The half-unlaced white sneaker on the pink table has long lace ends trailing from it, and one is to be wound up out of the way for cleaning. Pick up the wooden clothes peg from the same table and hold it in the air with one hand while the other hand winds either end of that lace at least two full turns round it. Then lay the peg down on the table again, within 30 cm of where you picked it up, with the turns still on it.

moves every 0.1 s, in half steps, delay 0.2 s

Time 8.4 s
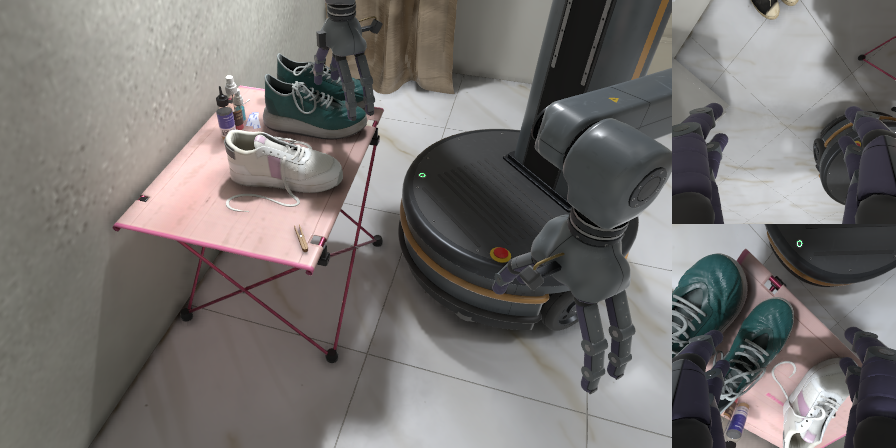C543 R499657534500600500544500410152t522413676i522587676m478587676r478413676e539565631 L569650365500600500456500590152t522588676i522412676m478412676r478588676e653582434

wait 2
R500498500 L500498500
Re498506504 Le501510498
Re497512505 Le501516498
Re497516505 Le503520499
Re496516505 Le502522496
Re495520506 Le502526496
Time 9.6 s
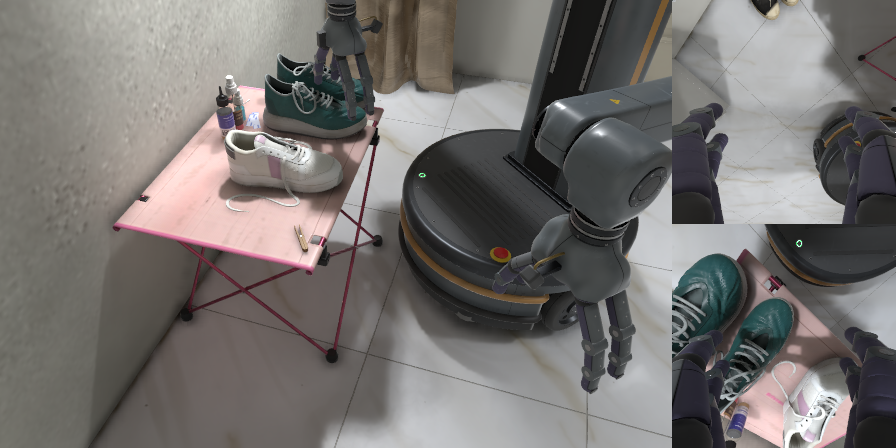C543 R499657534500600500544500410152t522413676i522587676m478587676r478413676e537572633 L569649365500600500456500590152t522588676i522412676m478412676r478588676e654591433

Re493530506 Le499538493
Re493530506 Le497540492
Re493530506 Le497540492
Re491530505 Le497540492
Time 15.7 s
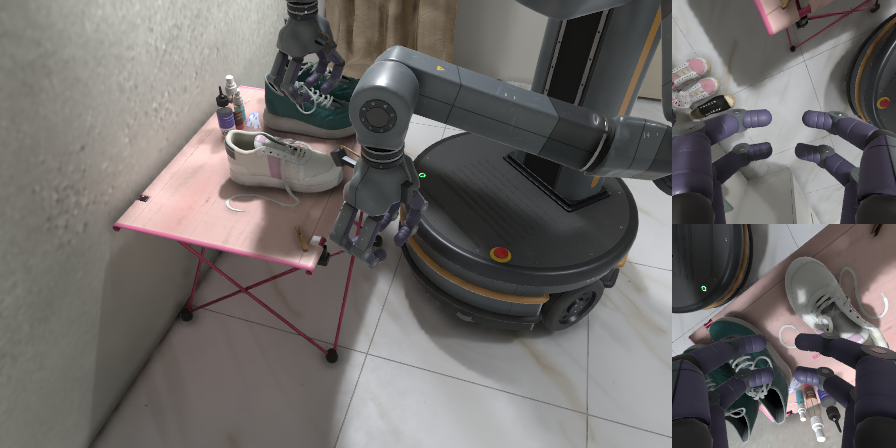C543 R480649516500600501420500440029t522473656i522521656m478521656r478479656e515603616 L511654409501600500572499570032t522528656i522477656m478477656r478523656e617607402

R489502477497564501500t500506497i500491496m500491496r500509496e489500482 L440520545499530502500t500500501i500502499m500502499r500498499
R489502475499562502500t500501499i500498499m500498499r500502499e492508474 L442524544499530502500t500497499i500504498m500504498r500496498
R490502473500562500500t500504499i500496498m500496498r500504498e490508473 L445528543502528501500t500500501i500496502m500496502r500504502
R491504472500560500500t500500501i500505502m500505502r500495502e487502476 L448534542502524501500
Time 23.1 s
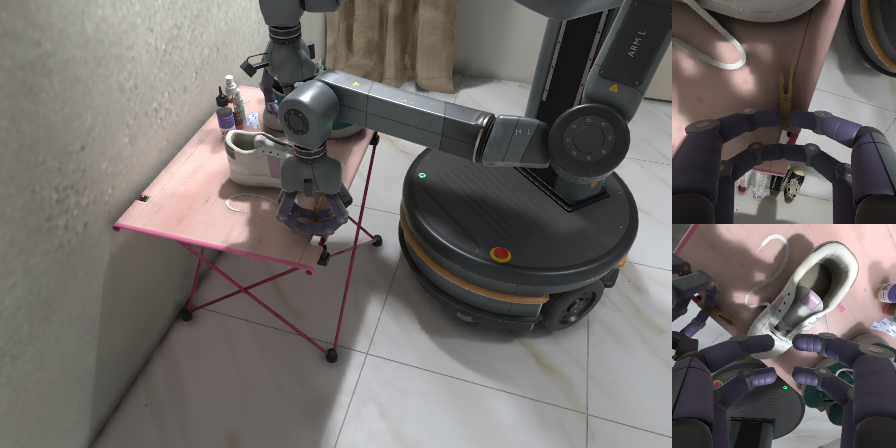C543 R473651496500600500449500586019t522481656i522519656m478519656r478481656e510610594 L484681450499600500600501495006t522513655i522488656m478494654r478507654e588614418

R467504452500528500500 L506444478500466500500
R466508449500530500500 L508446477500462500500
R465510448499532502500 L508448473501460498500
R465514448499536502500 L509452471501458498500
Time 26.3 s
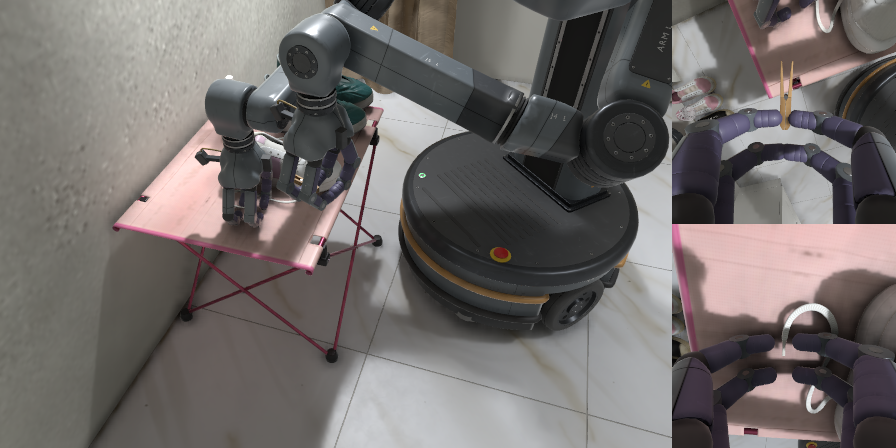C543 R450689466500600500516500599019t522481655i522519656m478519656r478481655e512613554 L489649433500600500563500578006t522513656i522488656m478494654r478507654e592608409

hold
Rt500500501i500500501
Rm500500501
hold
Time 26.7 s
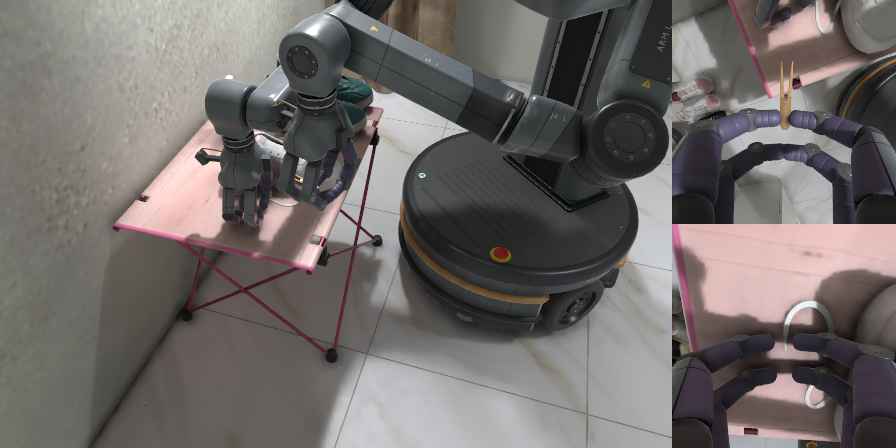C543 R450689466500600500516500599019t522481656i522519656m478519656r478481655e512613554 L489649433500600500563500578006t522513656i522488656m478494654r478507654e592608409

hold
hold
hold
Rt500505500i500495500m500495500r500505501
hold
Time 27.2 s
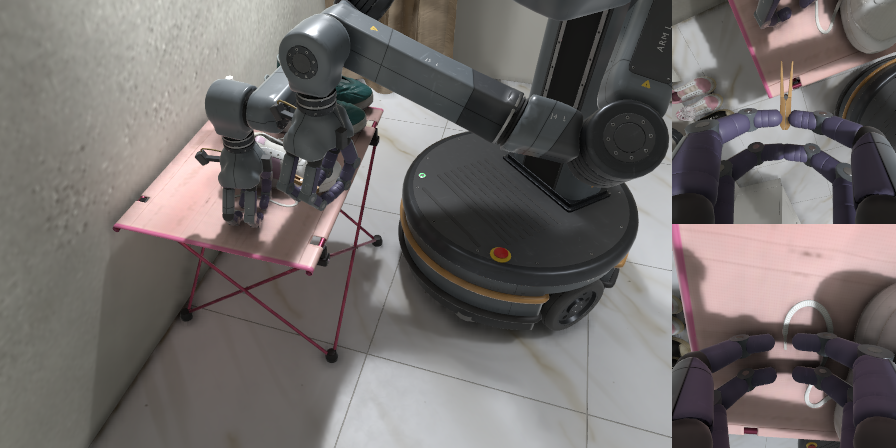C543 R450689466500600500516500599019t522481656i522519656m478519656r478481656e512613554 L489649432500600500563500578006t522513656i522488656m478494654r478507654e592608409

Rt500505500i500494500m500494500r500505500
Rt500504500i500495500m500494500r500506500
Ri500495500m500495500r500505500
Rt500503500i500495500m500494500r500505500
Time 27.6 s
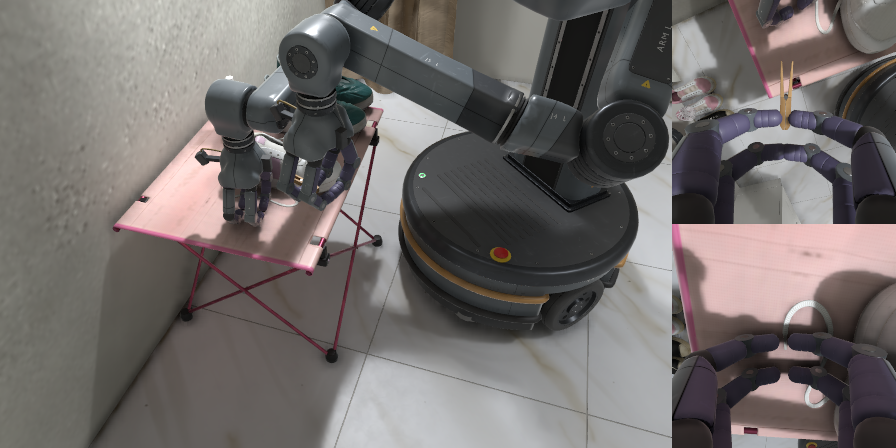C543 R450689466500600500516500599006t522487656i522512656m478512656r478487656e512613554 L489649433500600500563500578006t522513656i522488656m478494654r478507654e592608409

Rt500504500i500495500m500495500r500505500 Lt500486493i500525481
Rt500504500
Rt500505499i500494499m500494499r500506499
Rt500505499i500494499m500494499r500506499
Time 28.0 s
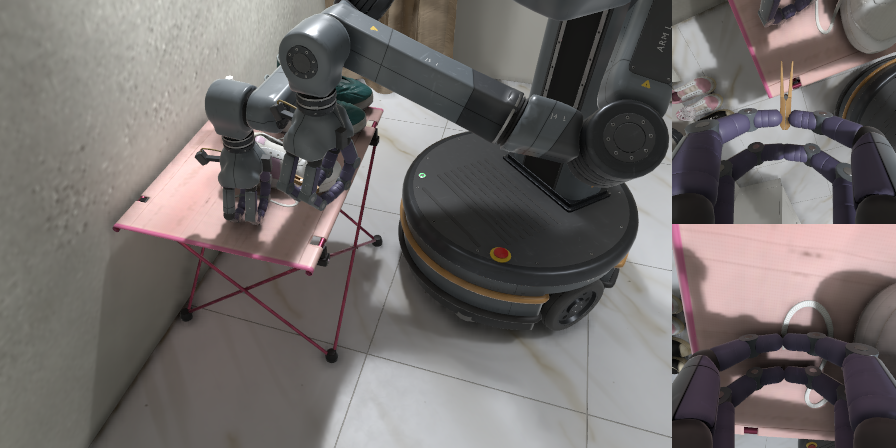C543 R450689466500600500516500599000t522491656i522508657m478508657r478491657e512613554 L489649433500600500563500578006t522513656i522488656m478494654r478507654e592608409

Rt500505499r500506499
Rt500506499r500506498
Rt500503497i500495496m500495496r500505496
Rt500505496i500491495m500491495r500509495
Rr500509495
Ri500491495m500491495
hold
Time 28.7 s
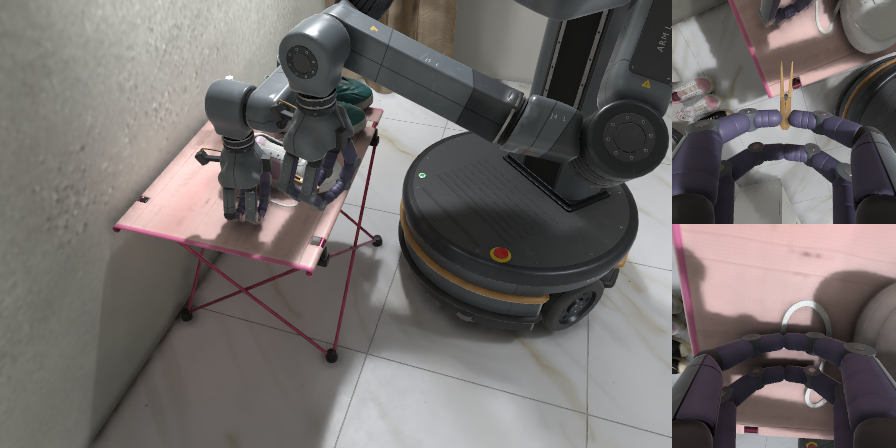C543 R450689466500600500516500599000t522493657i522507658m478507658r478493658e512613554 L489649433500600500563500578006t522513656i522488656m478494654r478507654e592608409

hold
hold
R500498500
R500496500e496496505
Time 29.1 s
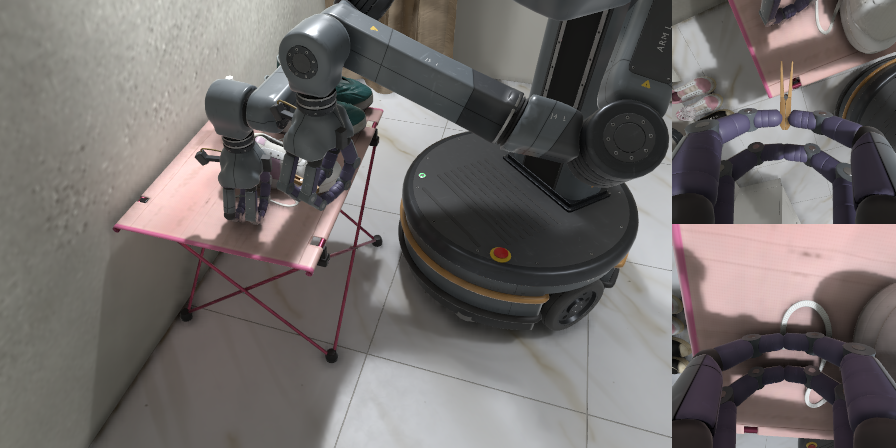C543 R450689466500600500516500599000t522493657i522507658m478507658r478493658e512613554 L489649433500600500563500578006t522513656i522488656m478494654r478507654e592608409

R500496500e493496506
R500492500e497498503
R501488498
R503476499
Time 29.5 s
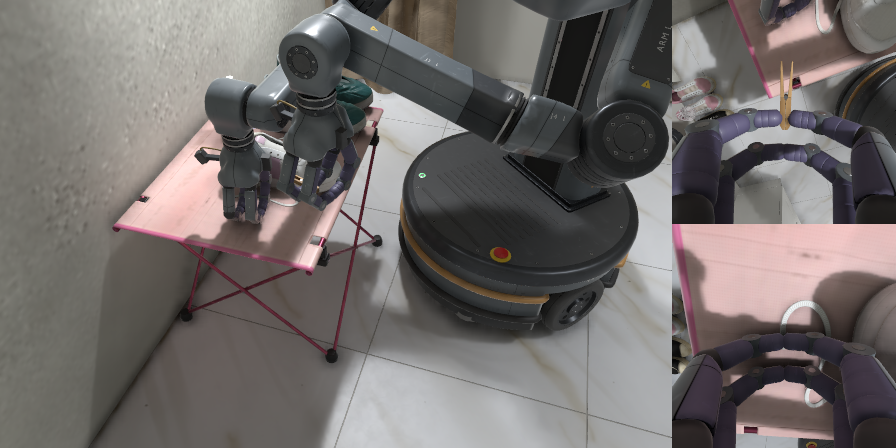C543 R450688466500600500516500599000t522493657i522507658m478507658r478493658e511612555 L489649433500600500563500578006t522513656i522488656m478494654r478507654e592608409

R504464502
R509448504
R514436504500498500500
R518430504499488497500e490494522
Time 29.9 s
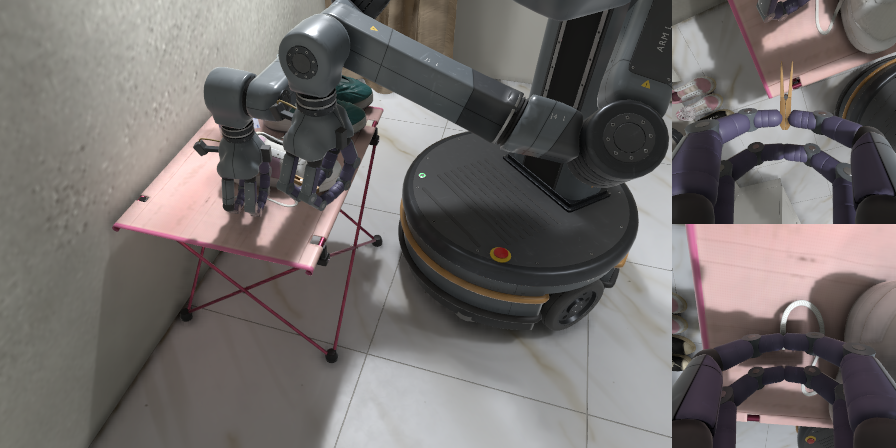C543 R451680466500600500516500599000t522493657i522507658m478507658r478493658e510612557 L489649432500600500563500578006t522513656i522488656m478494654r478507654e592608409

R521430507496478494500e484490526 L501498503t500487493i500525480
R521430512493462492500 L503488512501500503500e503488488
R520430514489448490500 L507478523505500504500e506480478
R517428515487436490500 L507468532506500507500e506478478
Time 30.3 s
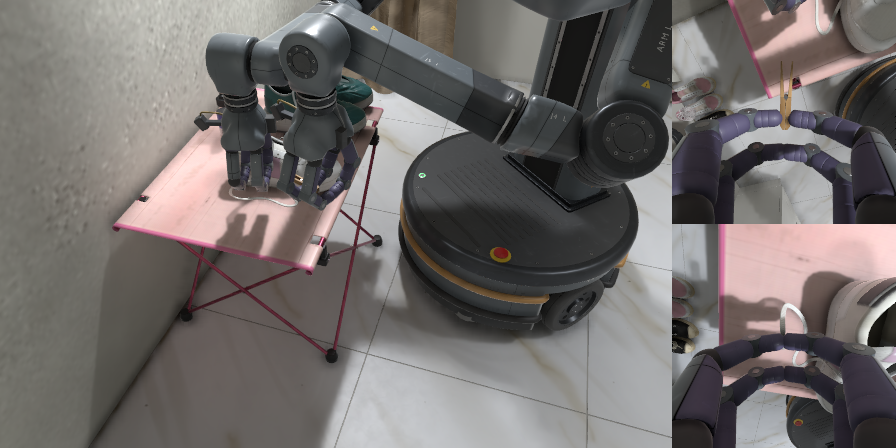C543 R456665468503600497499503600000t522493657i522507658m478507658r478493658e508611563 L489648434499600500563500578006t522513656i522488656m478494654r478507654e592607408

R516430514485428489500 L508464539506500507500e504476478
R509430513480424491500 L507462543506500507500e503482484
R507430514476420491500 L504464544507500508500
R503430512470416493500 L501464545509500509500
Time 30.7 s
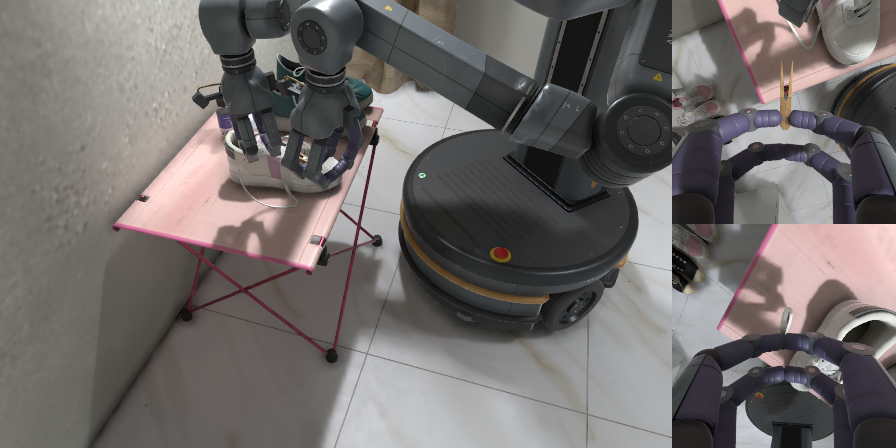C543 R459651470511599490457514589000t522493657i522507658m478507658r478493658e504608568 L490641441494600503563501578006t522513656i522488656m478494654r478507654e593603404

R498432508467414496500 L499464544509500509500
R496434505463414498500e469456525 L495466544509500509500
R492436503462414500500e468452522 L492468545509500509500
R491434500459418503500e476464509 L487468547508500510500
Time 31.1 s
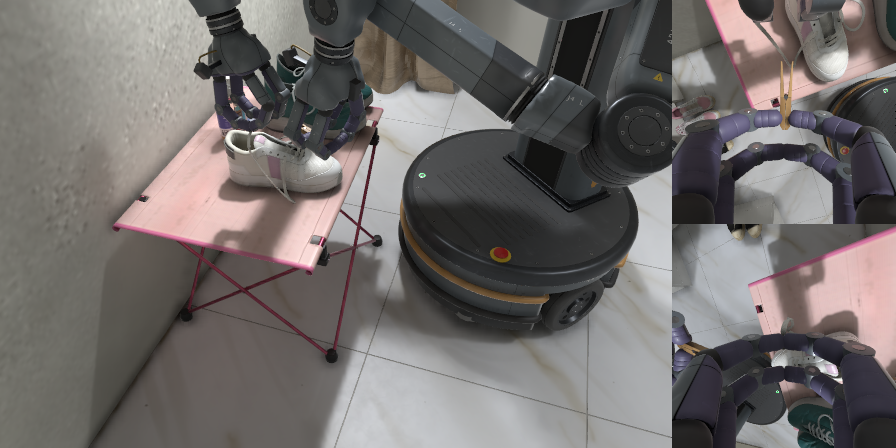C543 R460635472526594478411532534000t522493657i522507658m478507658r478493658e498600576 L490633452487599510563500578006t522513656i522488656m478494654r478507654e592603405

R491436496458422505500 L483470545508500510500
R489436495457428507500e483470499 L477472545509500509500
R492436494457432507500e479460503 L472476542507500508500
R492440494458438509500e482468501 L472482536507500508500
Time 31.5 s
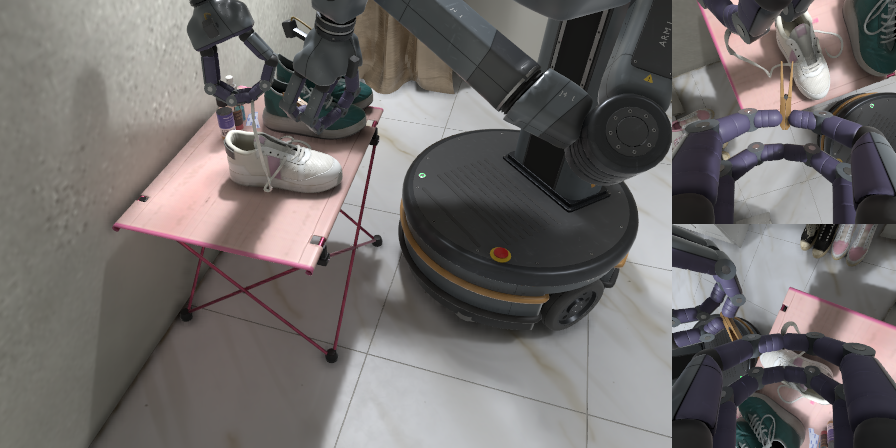C543 R459620471538587469409528469000t522493657i522507658m478507658r478493658e494593577 L486626462480597516563500578006t522513656i522488656m478494654r478507654e589605408

R494448493460446510500 L475486530507500510500
R498460495465454508500 L477490520506500507500
R499474497471462506500 L483492514504500506500
R498486499482478505500
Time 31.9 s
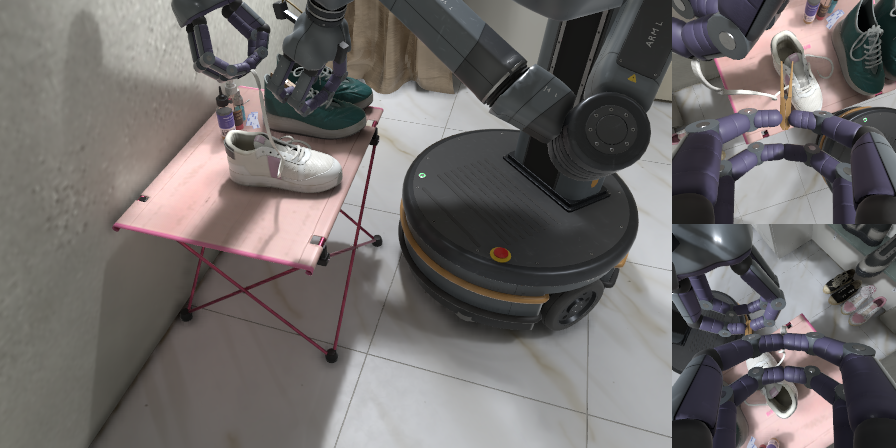C543 R458609469547580462430507429000t522493657i522507658m478507658r478493658e491589576 L480623469475595521563500578006t522513656i522488656m478494654r478507654e585606411

L499500502
hold
hold
hold
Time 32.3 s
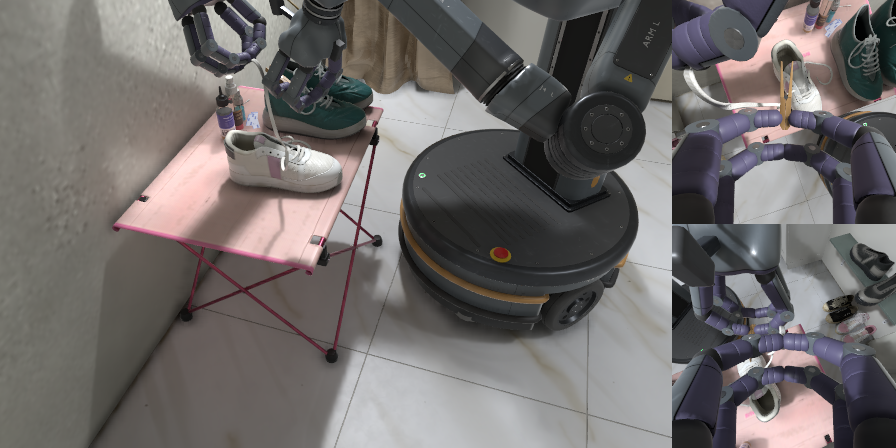C543 R458607469549578460437500422000t522493657i522507658m478507658r478493658e491589575 L479622470473594521562500578006t522513656i522488656m478494654r478507654e584606411

hold
Lt500487494i500526479
hold
hold
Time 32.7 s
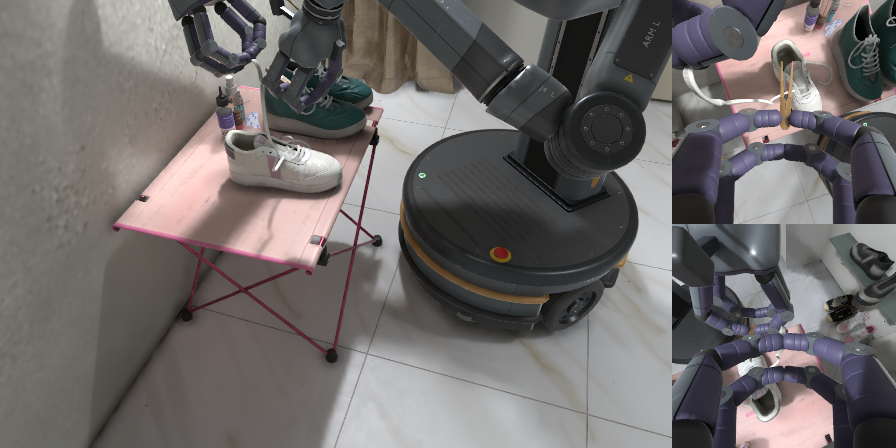C543 R458607469549578460437500422000t522493657i522507658m478507658r478493658e491589575 L479622469473594521562500578006t522513656i522489656m478494654r478507654e585606411

hold
hold
hold
hold
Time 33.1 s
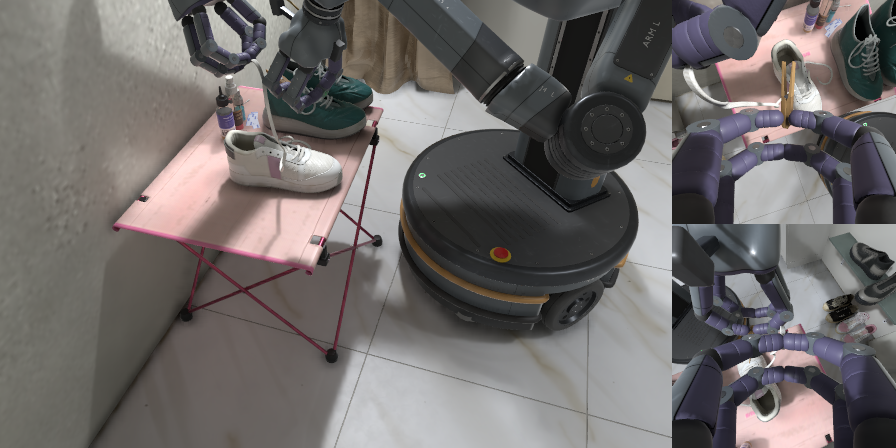C543 R458607469549578460437500422000t522493657i522507658m478507658r478493658e491589575 L479622469473594521562500578005t522513657i522490655m478494654r478507654e585606411

hold
hold
hold
hold
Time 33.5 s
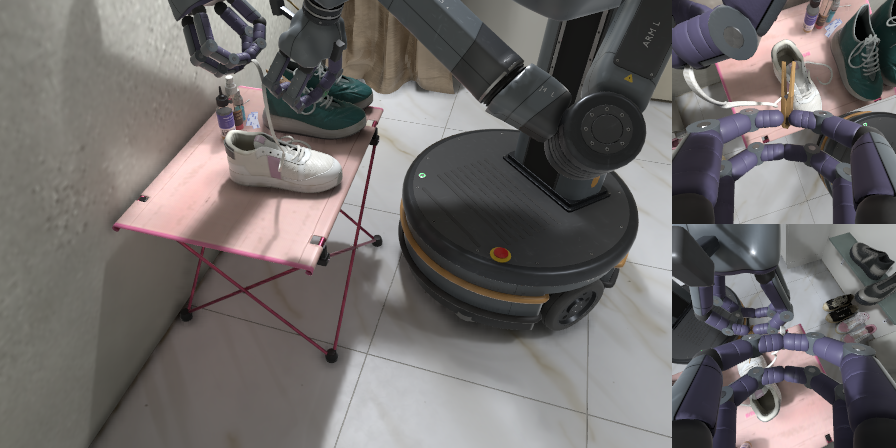C543 R458607469549578460437500422000t522493657i522507658m478507658r478493658e491589575 L479622469473594521562500578005t522513657i522490655m478494654r478507654e585606411

hold
hold
hold
hold
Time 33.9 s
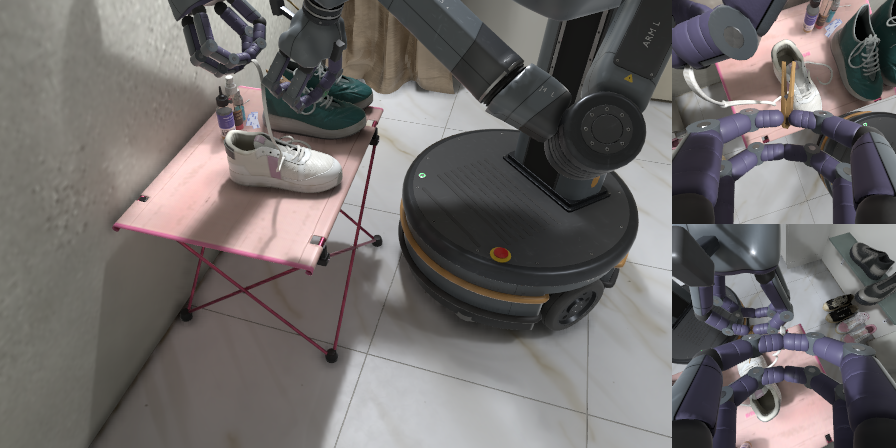C543 R458607469549578460437500422000t522493657i522507658m478507658r478493658e491589575 L479622469473594521562500578005t522513657i522490655m478494654r478507654e585606411

hold
Lt500486492i500524480
hold
hold
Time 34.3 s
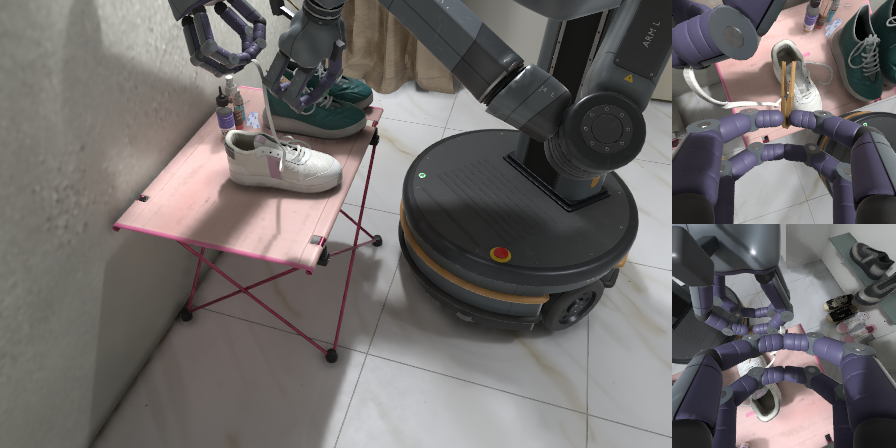C543 R458607469549578460437500422000t522493657i522507658m478507658r478493658e491589575 L479622469473594521562500578005t522513657i522490655m478494654r478507654e585606411

hold
hold
R528484524e496486547
R556470550e501488582
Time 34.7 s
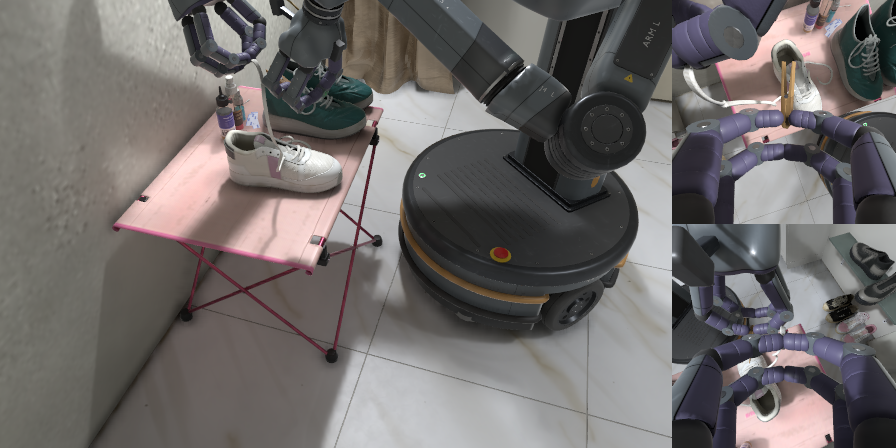C543 R458607469549578460437500422000t522493657i522507658m478507658r478493658e491589575 L479622469473594521562500578005t522513657i522490655m478494654r478507654e585606411

R564476567e514502588
R560498570e523512583 L501500503
R553526571502496496500 L500508500
R548546573503496495500 L499510502
